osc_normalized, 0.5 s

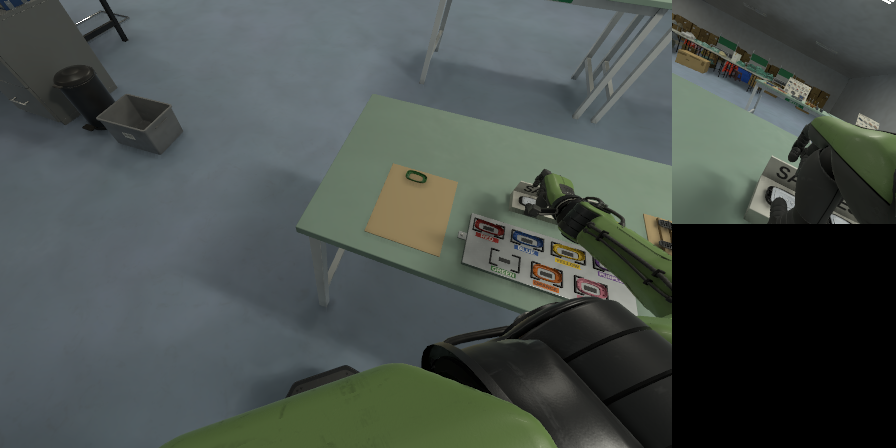R 431 -665 70, 40 -13 -91, 69 -61 39, 30, tips 16 16 107, 16 78 108, 7 44 74, -10 40 66. Base. Camera 116 -21 693, 52 -16 -84, -29 -96 0

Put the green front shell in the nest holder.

[0.488, 0.442, -0.154, -0.007, 0.085, -0.162, 0.37, 0.000, 0.000, 0.000, 0.000, 0.000, 0.000, 0.000, 0.000, 0.000, 0.000, 0.000, 0.000, 0.000, 0.000, 0.000]
